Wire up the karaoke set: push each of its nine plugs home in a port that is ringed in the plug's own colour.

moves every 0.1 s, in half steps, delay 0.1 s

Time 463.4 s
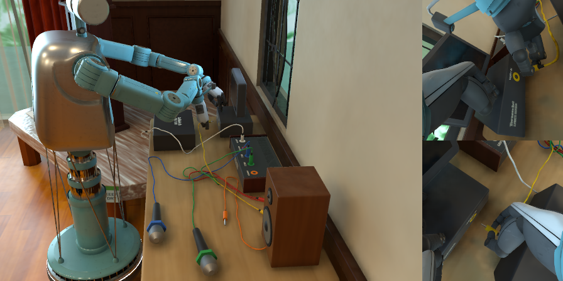C527 R498707691519576562510562422000t518536605i519556607m506545562e461653615 L515693705536593500436525572000t521456580i517453624m506456575e416640743

Li500499500
hold
Li499498501
hold
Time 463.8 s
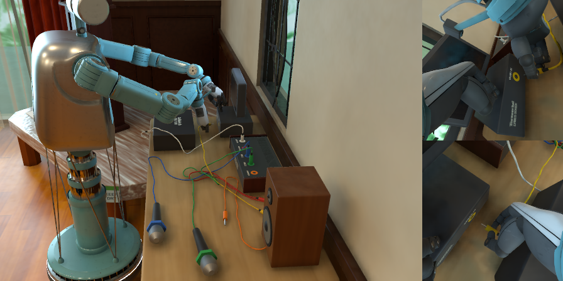C527 R498709691519576563510562422000t518536605i519556607m506545562e461654615 L515693705536593500436525572000t521456580i518454624m506456575e416640743

R504500500499500502500 Li499497501
R513498500498500508500
R520496502499500515500 L503504499
R524494502498500520500 L503512499
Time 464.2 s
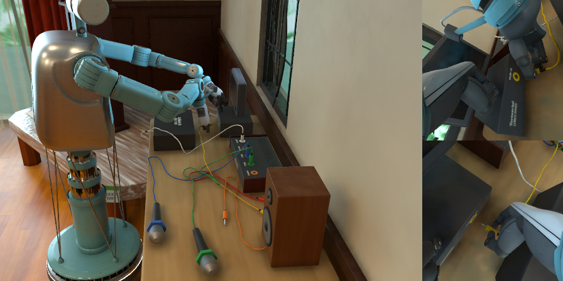C527 R500708691515577562507562421000t518536605i519556607m506545562e461652617 L515693705536593500436525572000t521456580i517452625m506456575e416640743

R521494502498500517500t502517491i504482488 L500520500
R517496502499500511500 L496528500
R514500503 L491534500501500503500
R515502501 L489540499
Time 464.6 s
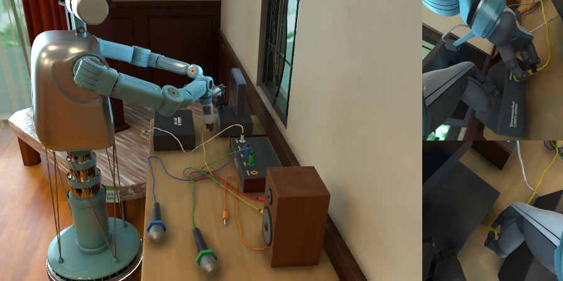C527 R503708691508579561502561421000t517536606i519556607m506545562e461649621 L515693705538592499436527572000t521456580i517452625m506456575e416641743

R515502501 L489544499
hold
hold
hold
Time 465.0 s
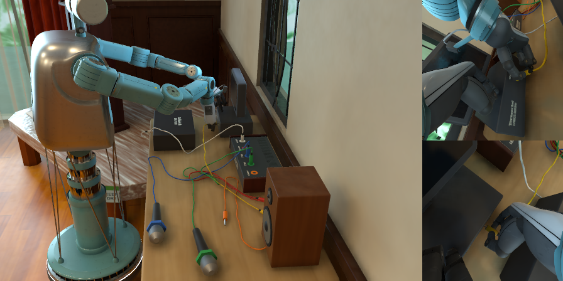C527 R504708691508579561502561421000t517536605i519556607m506545562e461648622 L515693706539592499436528571000t521456580i517450625m506456575e415641743

R511502501t504519489i505481486 Li500501500
R517500502t504520488i505480485 Li500502499
R519500503
R519500503 L493544496
